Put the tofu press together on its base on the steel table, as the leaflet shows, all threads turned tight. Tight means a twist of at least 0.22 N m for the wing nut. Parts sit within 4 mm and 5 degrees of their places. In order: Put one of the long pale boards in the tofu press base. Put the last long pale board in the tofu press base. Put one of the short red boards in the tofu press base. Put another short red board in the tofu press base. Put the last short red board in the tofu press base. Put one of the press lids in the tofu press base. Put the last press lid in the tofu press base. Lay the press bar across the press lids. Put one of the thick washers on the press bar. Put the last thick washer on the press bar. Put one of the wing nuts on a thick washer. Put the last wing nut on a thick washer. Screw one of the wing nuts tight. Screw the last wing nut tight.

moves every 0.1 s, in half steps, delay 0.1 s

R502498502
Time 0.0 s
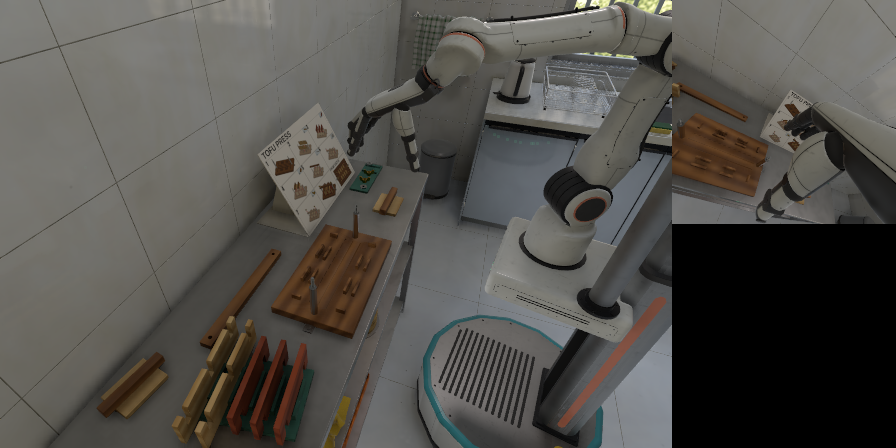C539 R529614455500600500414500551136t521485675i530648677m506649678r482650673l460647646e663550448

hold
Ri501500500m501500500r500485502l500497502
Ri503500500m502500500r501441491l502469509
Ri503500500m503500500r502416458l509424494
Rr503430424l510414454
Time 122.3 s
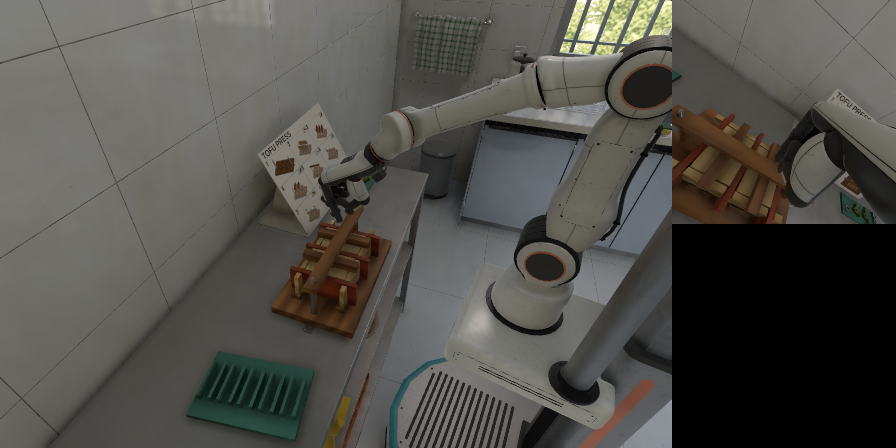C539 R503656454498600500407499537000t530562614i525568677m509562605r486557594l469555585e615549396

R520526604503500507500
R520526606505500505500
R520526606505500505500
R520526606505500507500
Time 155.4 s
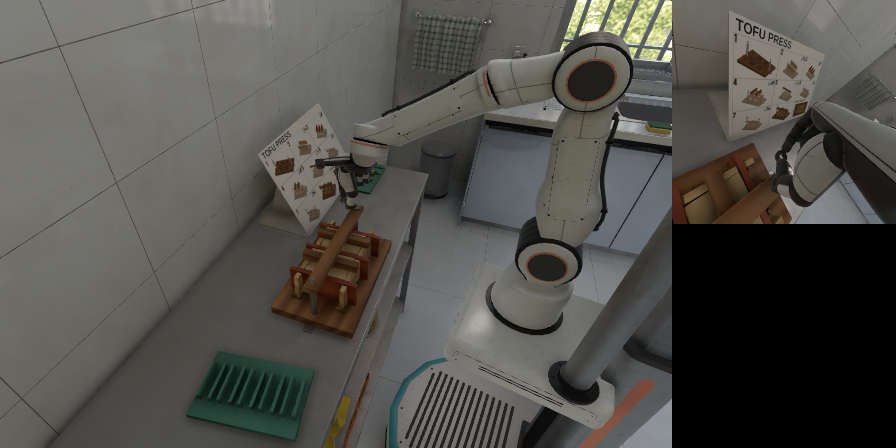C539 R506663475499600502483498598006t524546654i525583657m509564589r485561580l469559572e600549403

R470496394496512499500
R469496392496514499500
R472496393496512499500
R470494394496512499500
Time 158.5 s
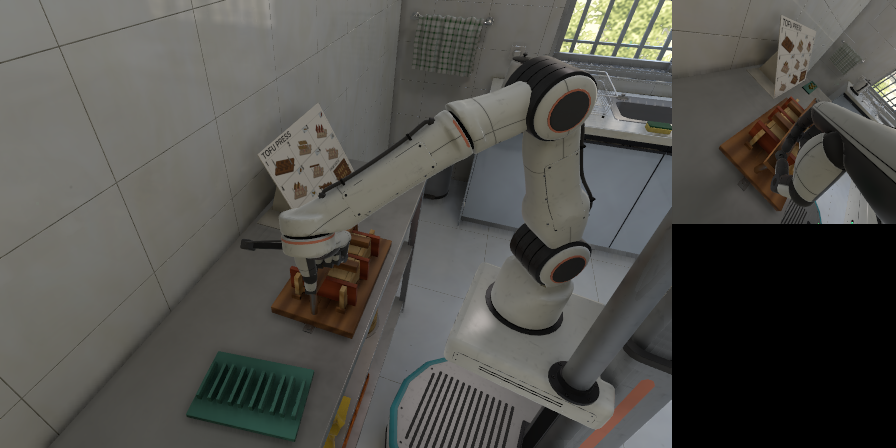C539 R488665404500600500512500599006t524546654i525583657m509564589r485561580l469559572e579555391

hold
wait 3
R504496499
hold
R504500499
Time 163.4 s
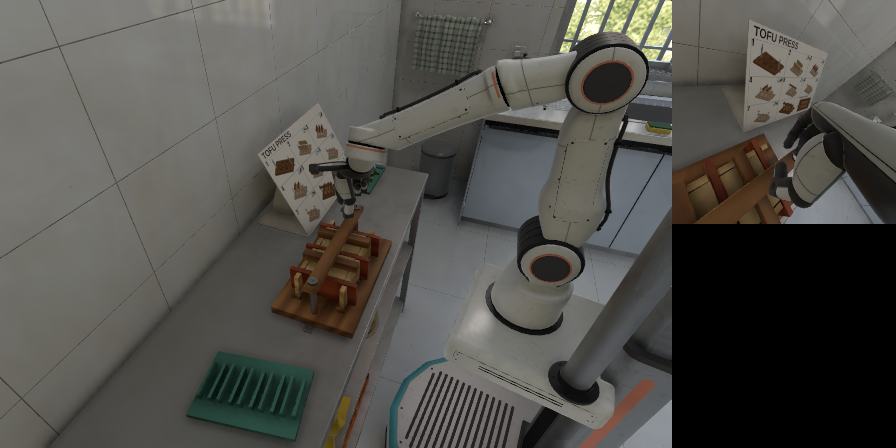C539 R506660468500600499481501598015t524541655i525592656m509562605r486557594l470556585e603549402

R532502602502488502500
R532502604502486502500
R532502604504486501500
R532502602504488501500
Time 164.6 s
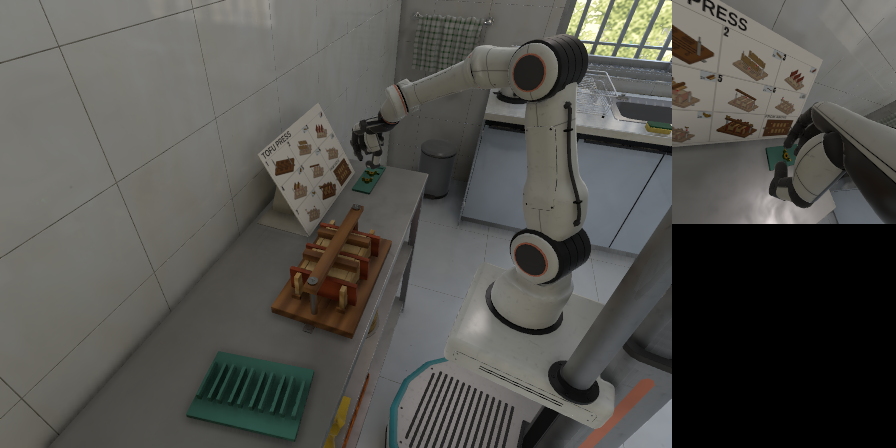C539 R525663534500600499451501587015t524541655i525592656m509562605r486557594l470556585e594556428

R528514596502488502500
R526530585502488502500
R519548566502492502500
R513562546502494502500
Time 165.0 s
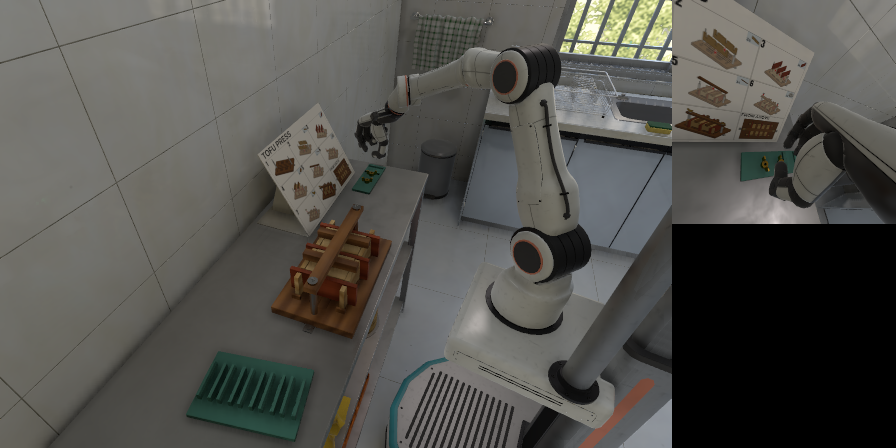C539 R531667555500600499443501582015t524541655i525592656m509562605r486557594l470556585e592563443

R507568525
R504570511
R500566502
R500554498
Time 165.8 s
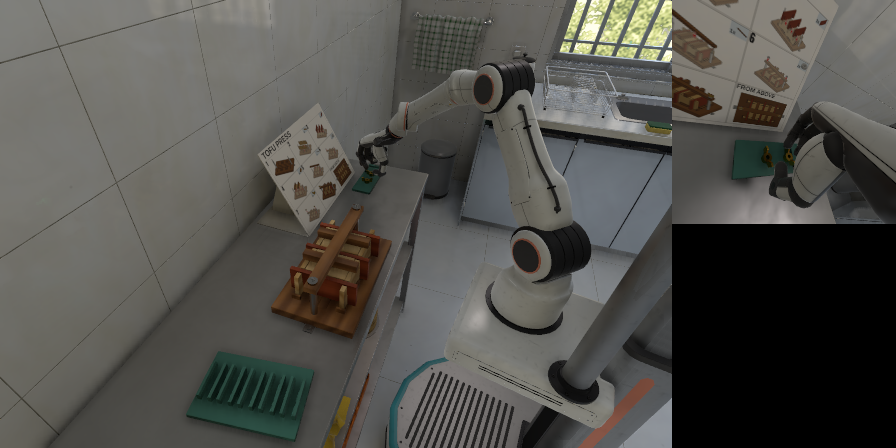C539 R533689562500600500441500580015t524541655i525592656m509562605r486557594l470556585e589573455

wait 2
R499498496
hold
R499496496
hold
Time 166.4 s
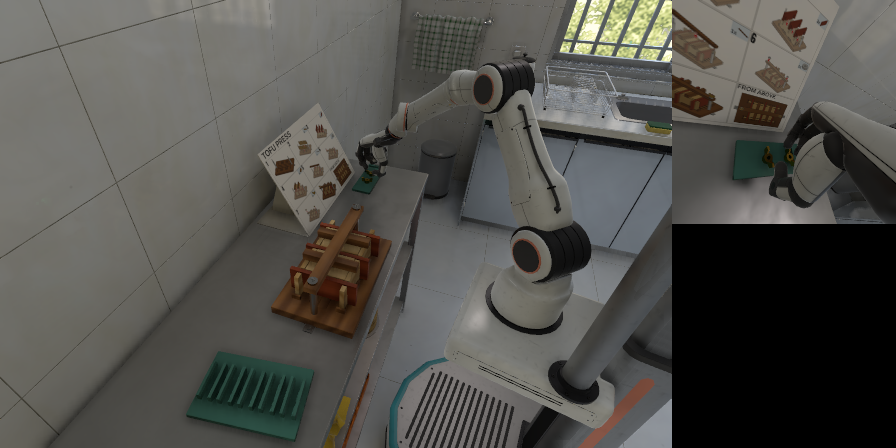C539 R533690562500600500441499580015t524541655i525592656m509562605r486557594l470556585e589573455

hold
hold
R499500496
R497502494500502500500
R494504491500506500500
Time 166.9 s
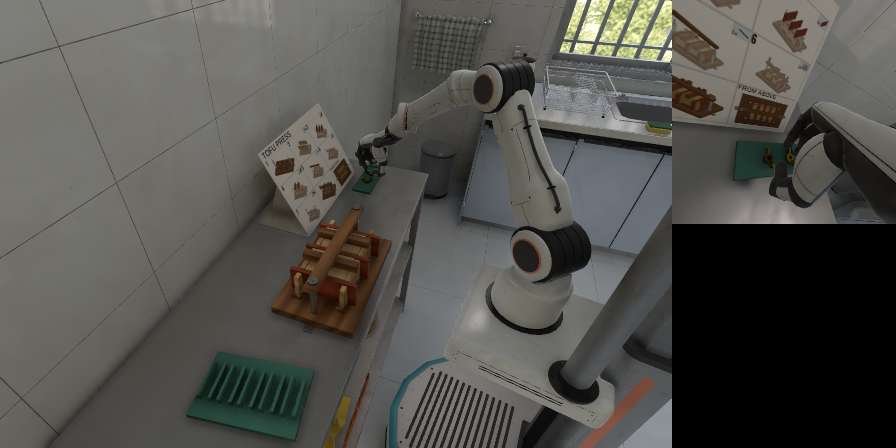C539 R532690562500600500441500581015t524541655i525592656m509562605r486557594l470556585e589573455

R494504491500506500500
R495504493502506500500
R497504493500506500500
R497506493500504500500
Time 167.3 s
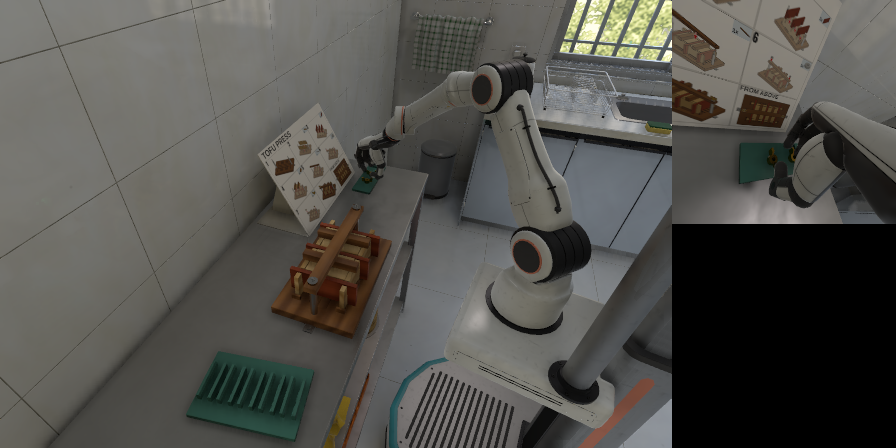C539 R531691560500600501445499583015t524541655i525592656m509562605r486557594l470556585e588573454

R497508493500504500500
R497508494
R499508496
R500508498
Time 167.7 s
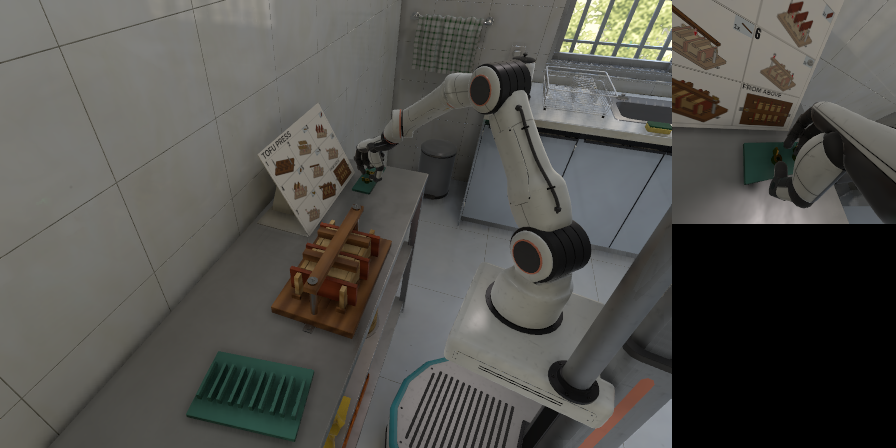C539 R530693560500600500447500585015t524541655i525592656m509562605r486557594l470556585e587573454

R502508498
R502508498
R502508498
R500508498
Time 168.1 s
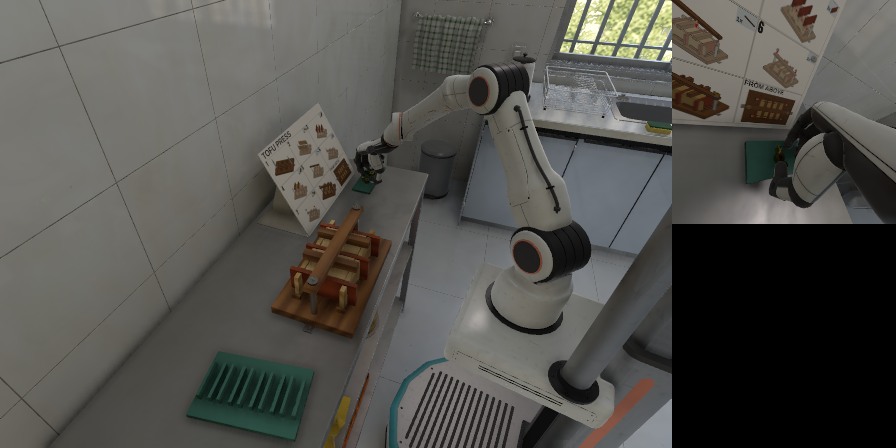C539 R530696559500600500446500584015t524541655i525592656m509562605r486557594l470556585e587574455

R500508498
R502508498
R502510498
R502510500
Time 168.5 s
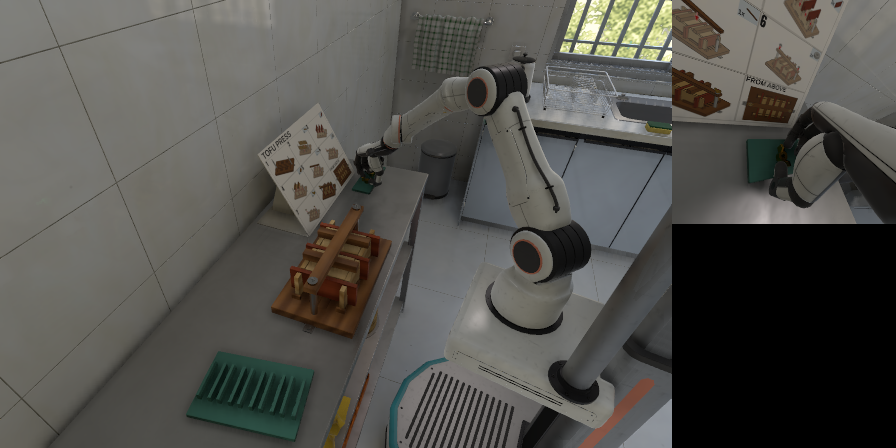C539 R530698559500600500446500584015t524541655i525592656m509562605r486557594l470556585e586575456

R500508498
R502496498
Ri500501501
R502498498
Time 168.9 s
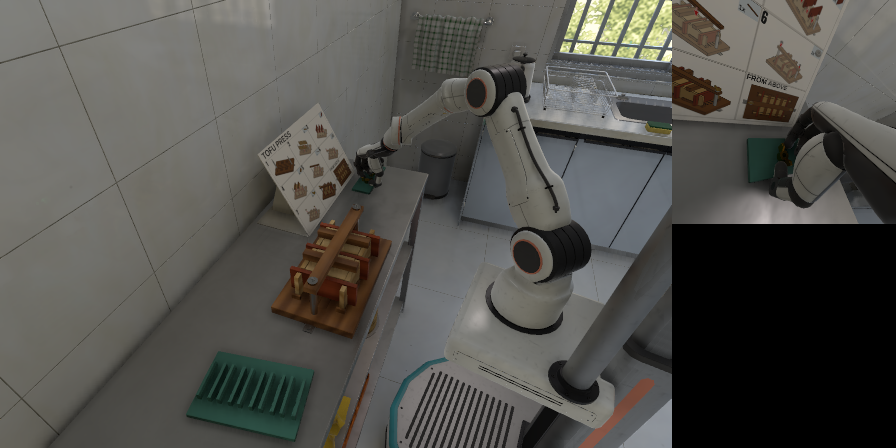C539 R530699560500600500446500584015t524541655i525592656m509562605r486557594l470556585e586575457

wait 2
Ri499501501
Rt500503500i500498501
Rt500505500i500495500
Rt500505500
Ri501495500
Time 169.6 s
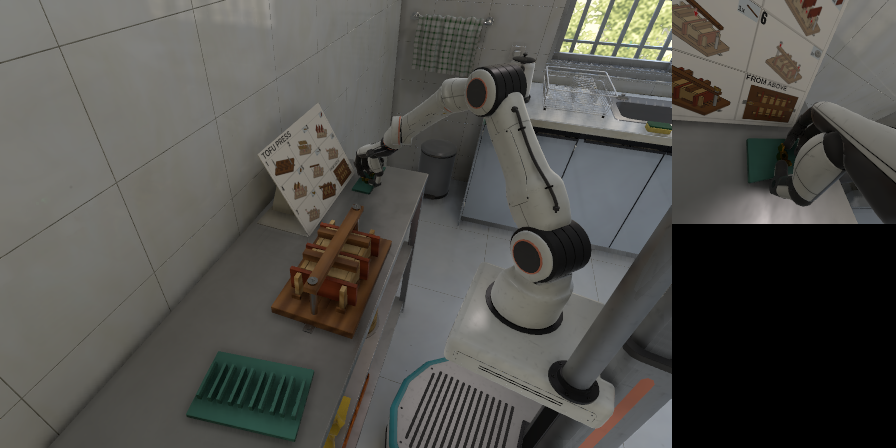C539 R530699560500600500447500584010t525544655i525590657m509562605r486557594l470556585e586575456

Rt500502500i501495500
Rt500497500i501495500
Ri500495500
Ri500495500
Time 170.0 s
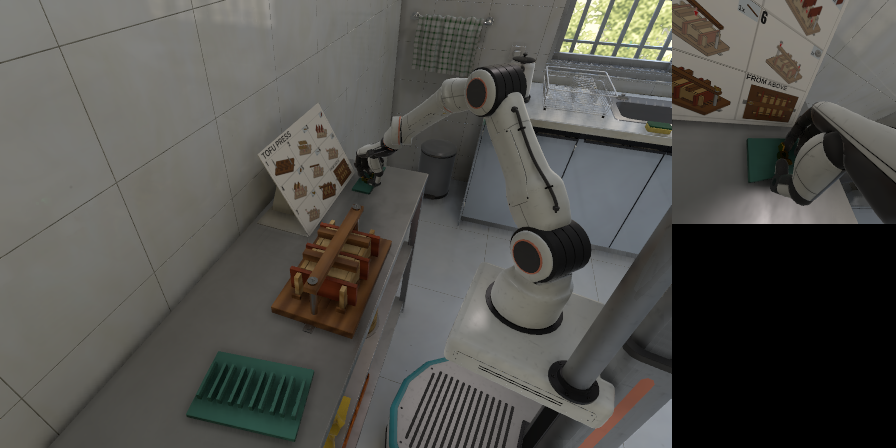C539 R530699560500600500447500585007t525545655i526585657m509562605r486557594l470556585e586575456

Ri500495500
Ri501495500
Ri501495500
Rt500504499i500499499r500500499
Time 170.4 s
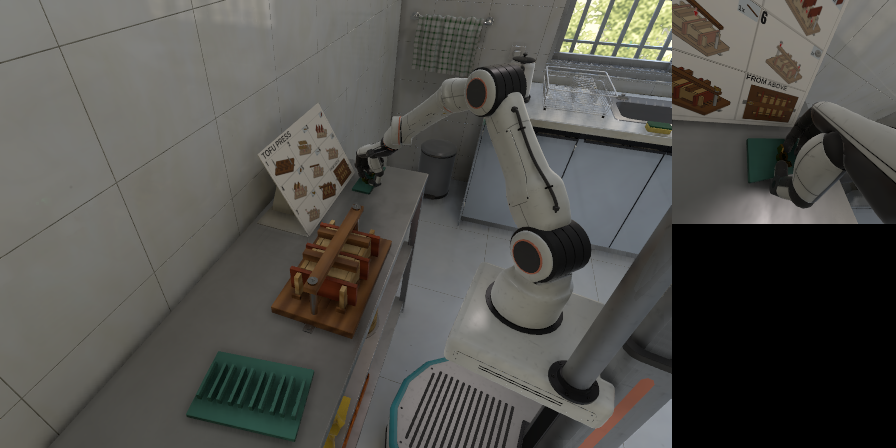C539 R530699560500600500447500584007t524542655i526580657m509562605r486557594l470556585e586575456

Rt500507498i500498498m500500497r500501497l501500497
Rt501509497i501496497m500499495r500500496
Rm500500495r500500496l501501496
Rt501505499i501496499m500500495r500500496l501501496
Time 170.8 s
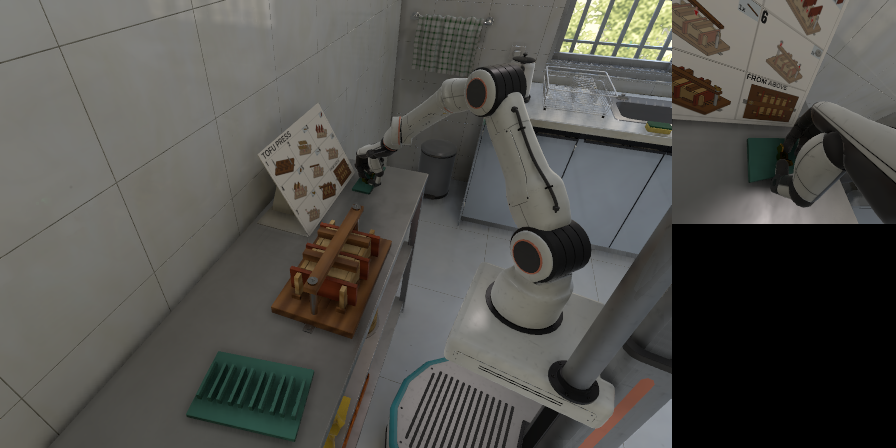C539 R530699560500600500447500585004t524545654i526580656m509561602r486557591l470556582e586575456

Rt501503500i500497499m500500495r500500496
Rm500500496r500500496l500500497
Rm500501497r500501497l500501497
hold
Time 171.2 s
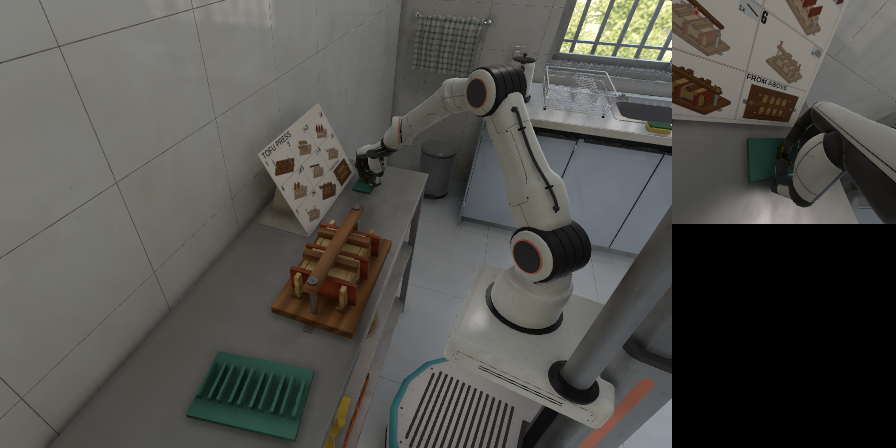C539 R530699559500600500447500584005t524545655i526580656m509561596r486557586l470557578e586575456

Rr499502498
hold
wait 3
R500482498
R499468496
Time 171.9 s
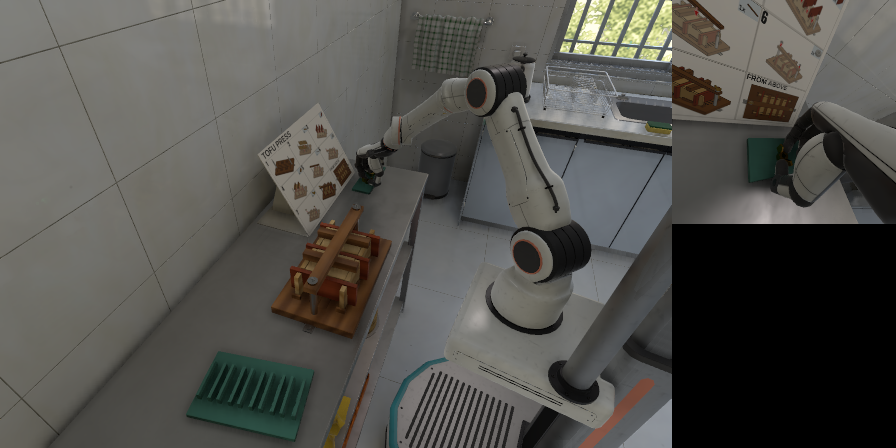C539 R530699559500600500446500584005t524545655i526580656m509562595r486559584l470558576e586575456

R497460486500498500500
R496464470500494498500
R492466447500488500500
R488466427500484500500
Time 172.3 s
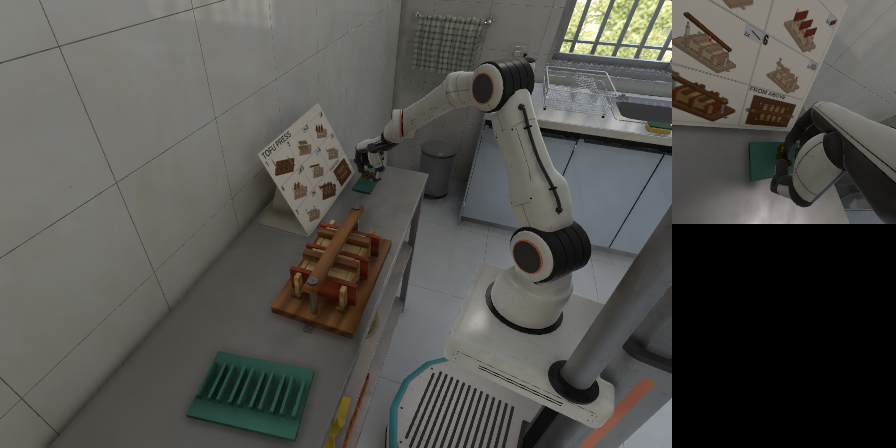C539 R529691555500600500444500583005t524545655i526581657m509563595r486559584l470558576e587571452

R486462413500482500500
R482460406498480500500t501505498m500500499
R482460404498480500500i501496498m500501498r500501498l500500499
R481460402498478498500t501506498m500501497r500501497l500501497
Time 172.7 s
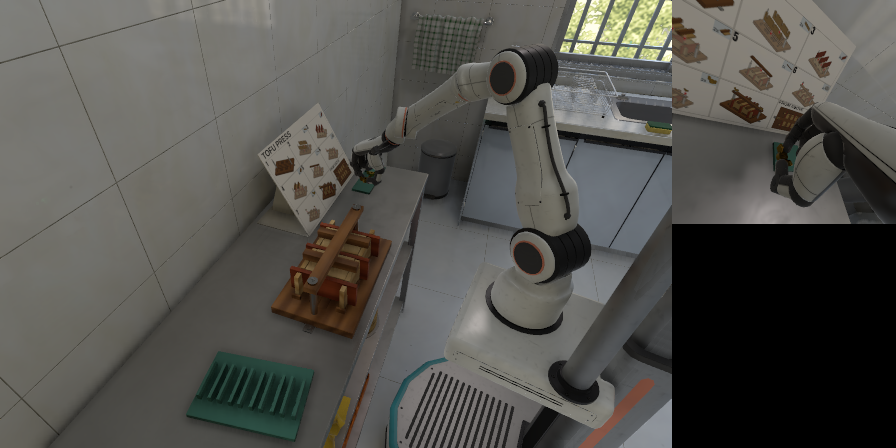C539 R526683536500600501433499574005t524545655i526581657m509563594r486559584l470558576e590562440

R484460403496478499500t501506498i501495498m500501496r500501497
R483458401496478501500i501494497r500501497l500501498
R484460403496480501500r499502498
R481460402496478499500m500500499l500500499
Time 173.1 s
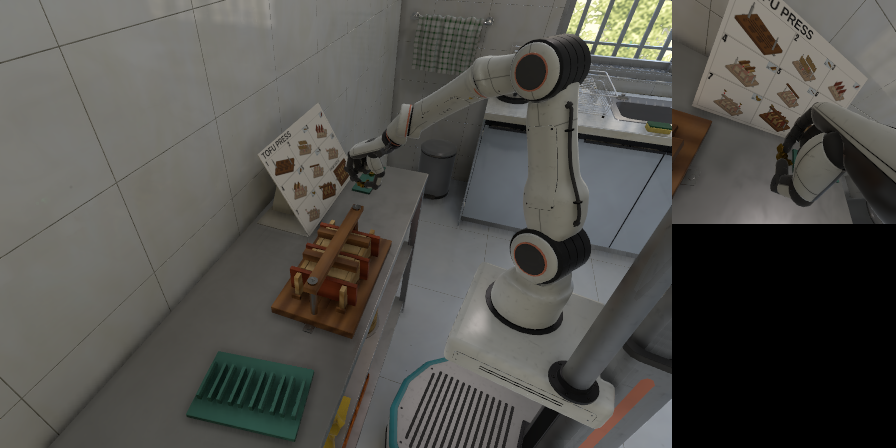C539 R522675516500600502422499563005t525546655i526580657m509564590r486560580l469559573e595555426

R484460403496478499500t501506498
R481458402496478501500
R482460404496480501500
R484462405496480499500
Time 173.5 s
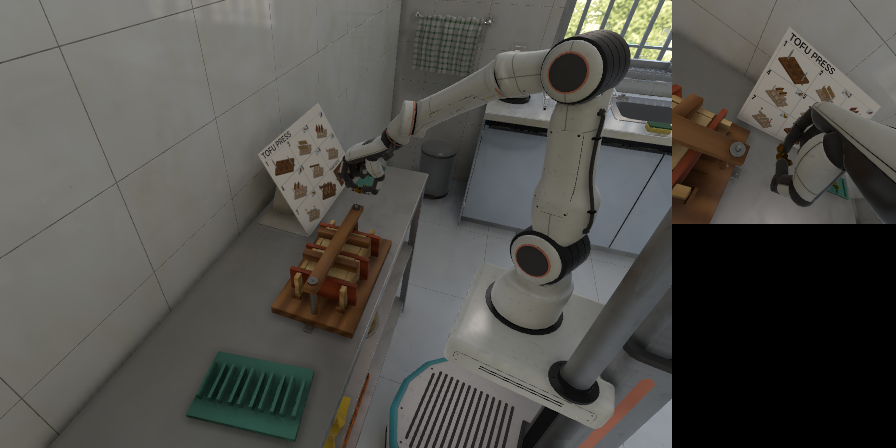C539 R518666495500600502413499550005t525546655i526580657m509564589r485561580l468559572e601550412

R487468419496482499500
R488474435496486501500
R492494457496490501500
R497512472498492498500
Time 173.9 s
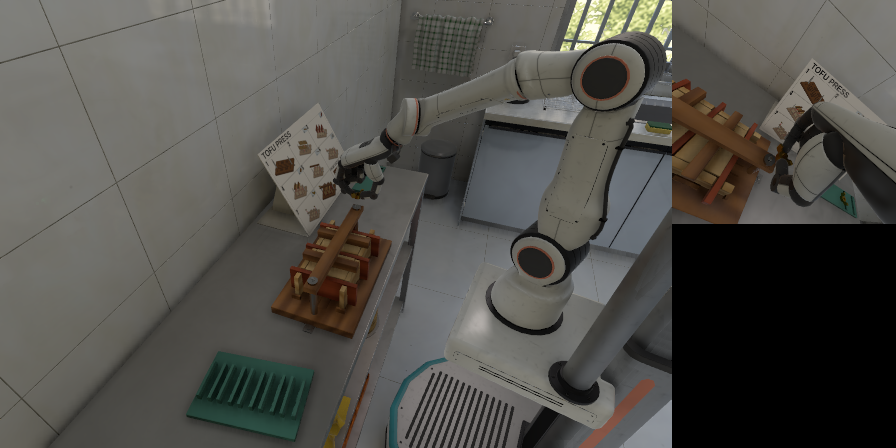C539 R515660478500600501408499540005t525546655i526580657m509564589r485561580l468559572e608549401

R498512490
R500504498498500500500t501504498i500496498
Rt501503499i500498499m500500501r500500501l501500501
Rm500499503r500499502l501499502
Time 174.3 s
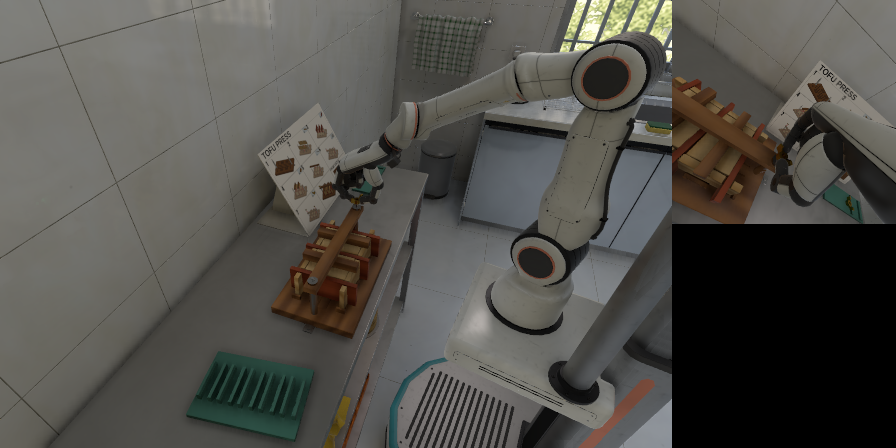C539 R515662476501600500407500538005t525545655i526580657m509564589r485561580l468559572e608549401

Rm500499504r500499503l501499503
Rr500499503
hold
hold
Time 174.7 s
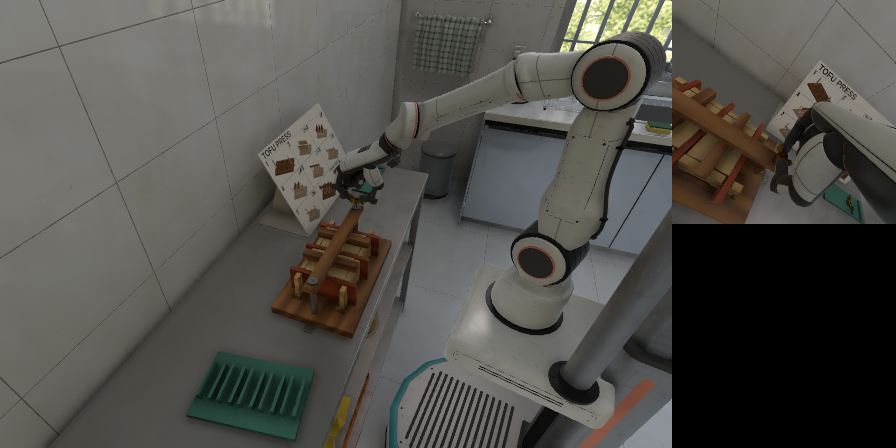C539 R515662476500600500407500538005t525545655i526581657m509563593r485560583l469558576e608549401

hold
R502502502m500500502l501500501
R503506504500500502500
R503508506
R503508504
R500508500500498500500
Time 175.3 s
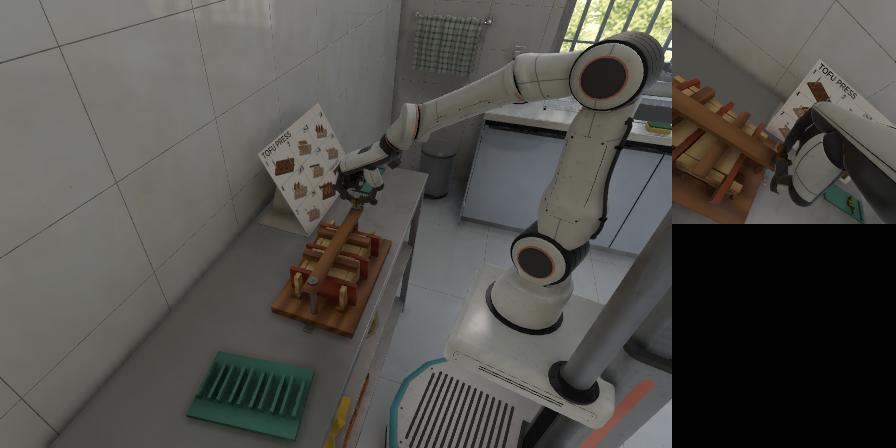C539 R515663477500600500407500538005t525545655i526581657m509563595r485560584l469558576e608549402

R500508498
R502508500
R502508500
R502498500i500496498r500499500
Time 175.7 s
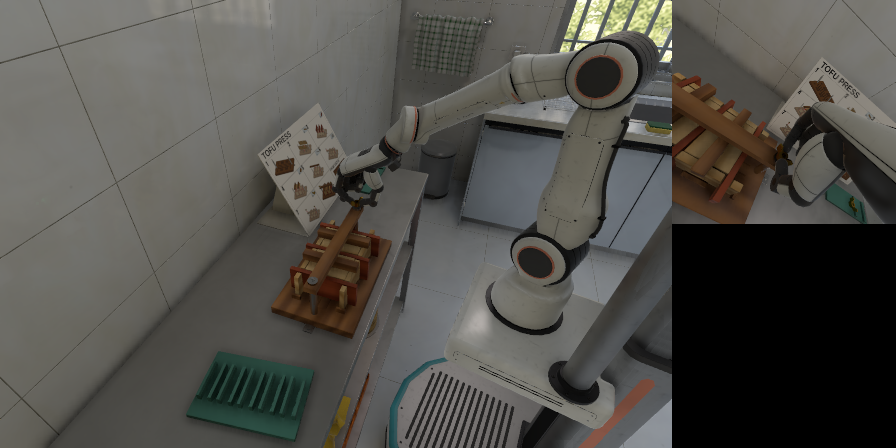C539 R515665477500600500407500537005t525546655i526582657m509563595r485560584l469558576e607549403

Rt500503499m500500499l501500499
Ri501495498m500500498r500500499
Rr500501498
Rm500500498l500500499
hold
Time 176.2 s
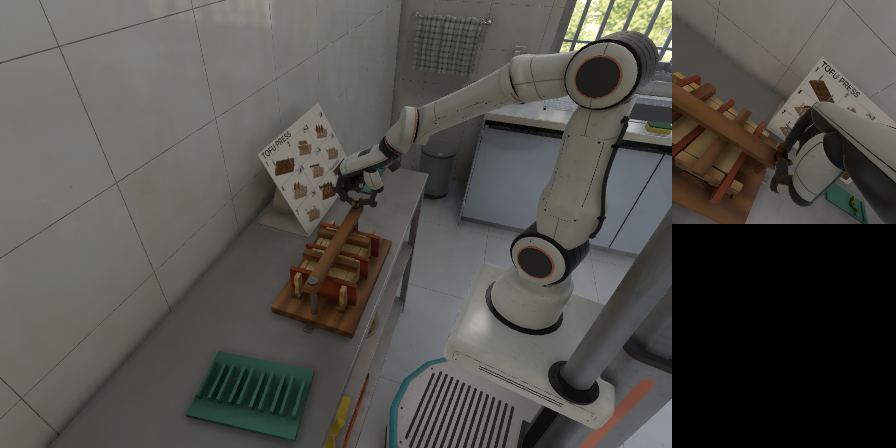C539 R515665477500600500407500537005t525546655i526581657m509563593r486560583l469558575e607549403

hold
R504500497500516500500t500504499m500501498r500501498l501501499
R508504500507530497500t500505498i501494497l501501498
R509506496519524490500i501493497m500501498r500501498
R503510473515512485500i501493497l500501499
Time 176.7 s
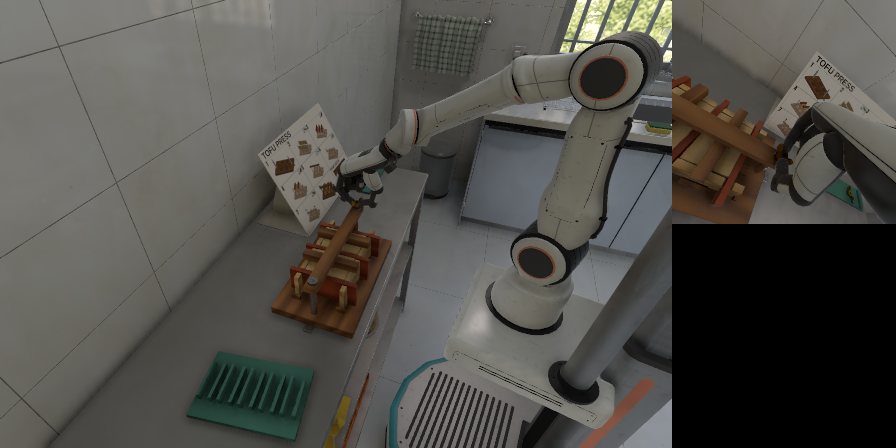C539 R515666477501600502412500547004t525547654i526582657m509563591r486561581l469559574e608549401

R507516450503516481500m500500499r500501499
R522518453496532476500m500500499l500500499
R536508487504548479500t500502499
R530496531515556495500t500501500r499500499
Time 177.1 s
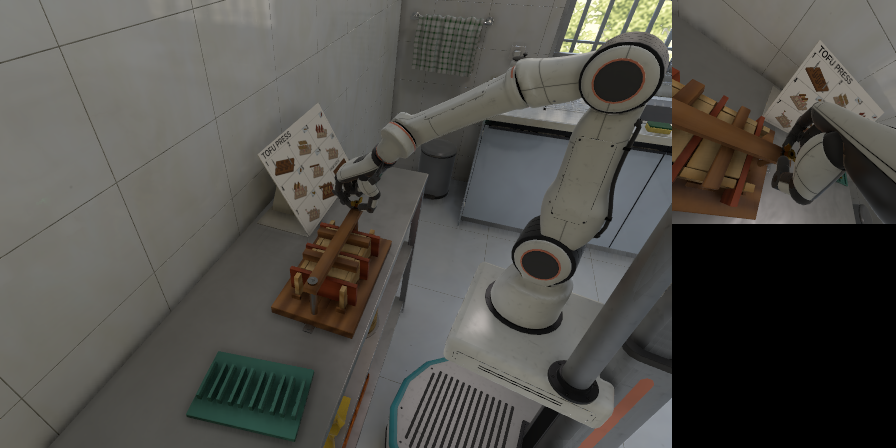C539 R516666473513599506420507560005t525551653i524590658m509564590r486561580l469560573e610549399

R502500498499486504500
hold
R498502478
hold
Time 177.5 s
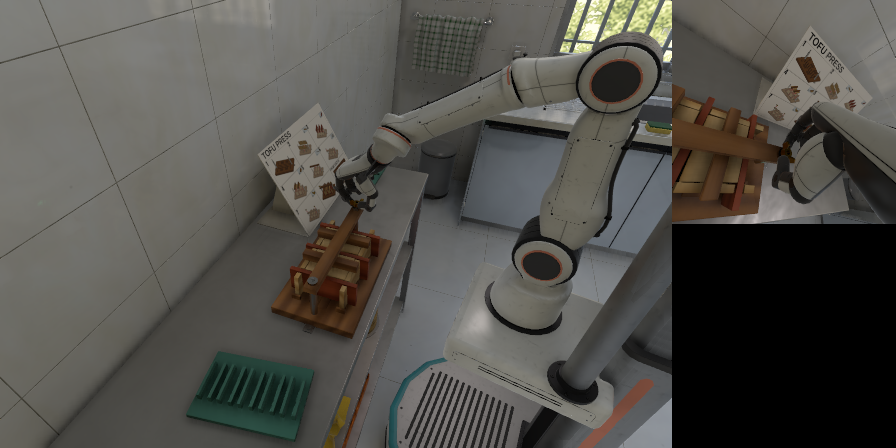C539 R516665473515599506425508565004t525551653i524590660m509564589r485561579l468559572e609549400

Rt500501500i501492497
Rt500502499
Rt500503499i500497499
R502498500500500500500t500503500i500497500
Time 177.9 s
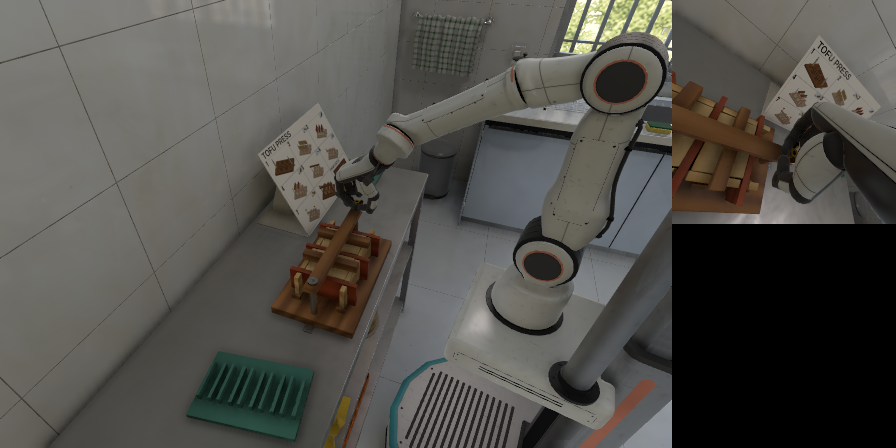C539 R516666471514599506422508562000t525552653i527575654m509564589r485561579l468559572e610549399

Ri500496499
Rt500502500r501500500
R502500502t500503499i500496499l500501500
R502498500
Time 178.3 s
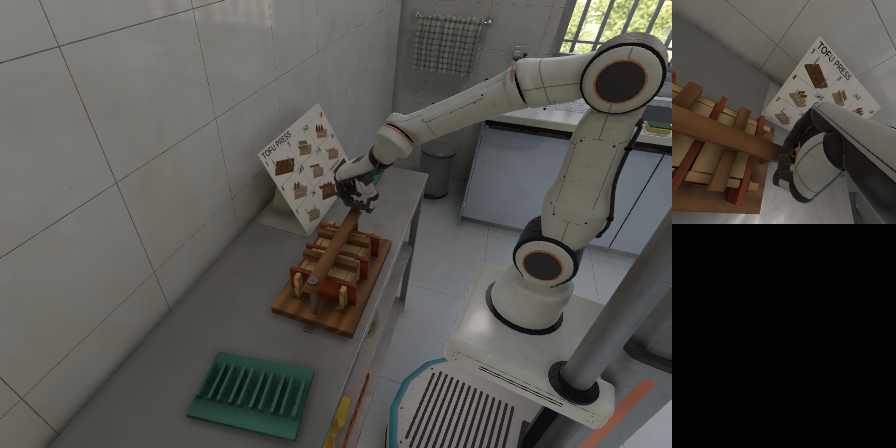C539 R516666471514599506422508562000t525555653i527573655m509564589r486561579l468559572e609549399

R502498500
Ri501496499
Rt501503500
hold
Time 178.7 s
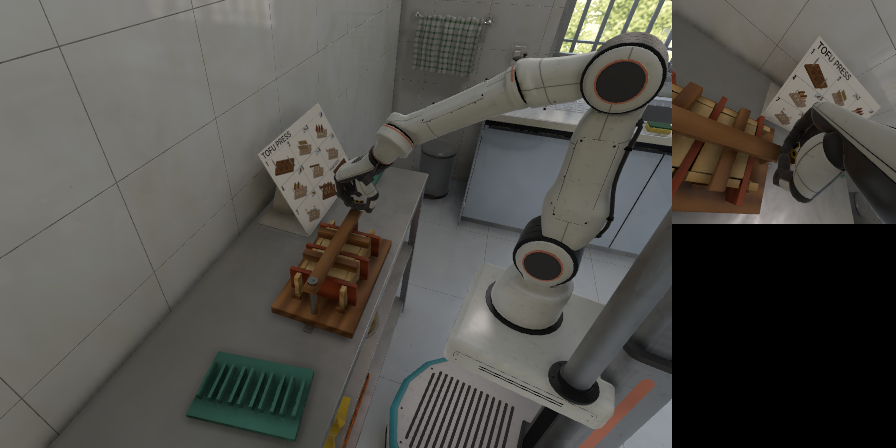C539 R516665471514599506422508562000t525555653i527572655m509564589r486561579l468560572e610549399

R502500502t500503499i500498498m500500501r499500500l501499501
R505500503t500496500i499507500m500499506r499500504l501498504
R505500505t499488501i497517501m500497508r500495507l501497509
Rt499485503i497519501m500499510r500496512l501498507
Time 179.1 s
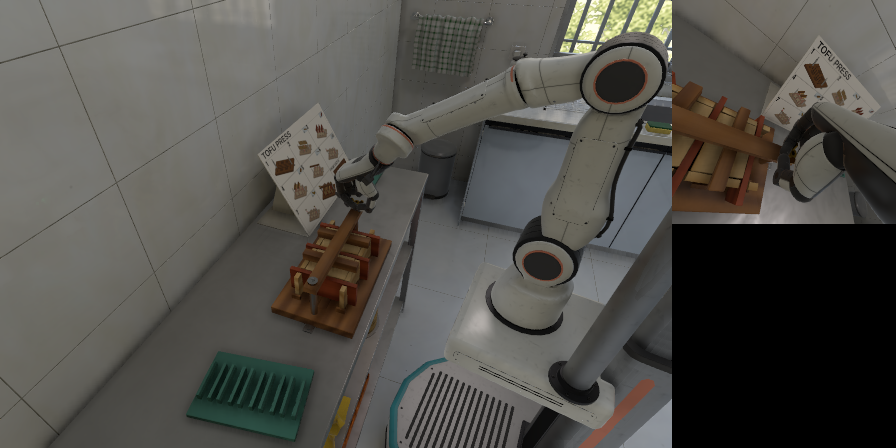C539 R516666471514599506422508562000t525555653i527573655m509563591r486561581l469559573e609549399

Rt500489501i497519502
Ri497515502m500500504l500500502
Rt500499499i498512502m499500503r500500503l501500502
Ri498508503m499500505r500500502l501500502
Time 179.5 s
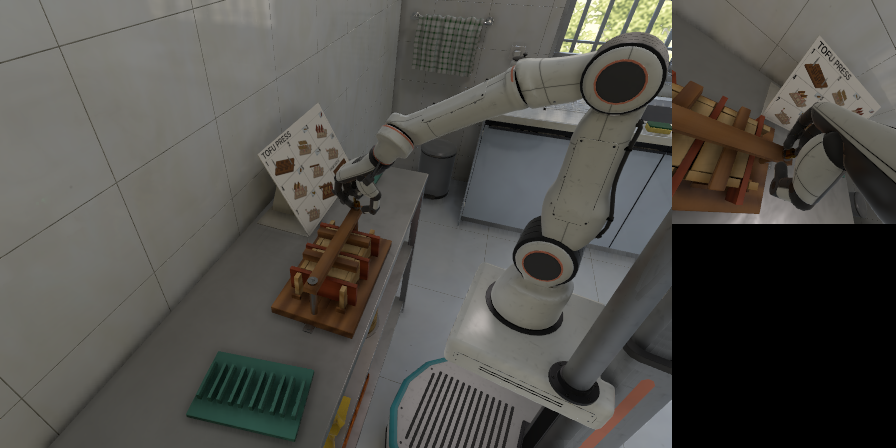C539 R516666471514599506422508562015t524540655i525592655m509562601r486557592l469557581e609549399

Ri500500501l501500502
Rt500501500i501494500l500499502
hold
Ri500496499
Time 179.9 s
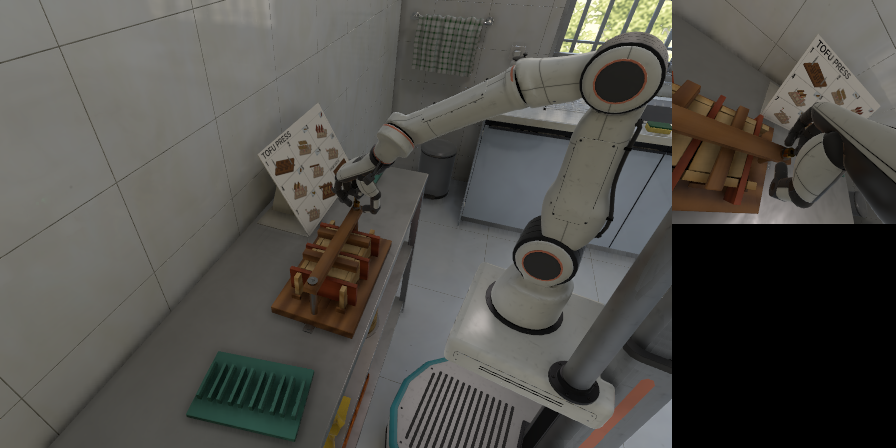C539 R516666472514599506422508562018t524540654i524597657m508562605r486557594l470556583e609549399

Rl501500501
R500488500
R498470498498502500500i500498500
R495452507500500502500t499493500i499505499
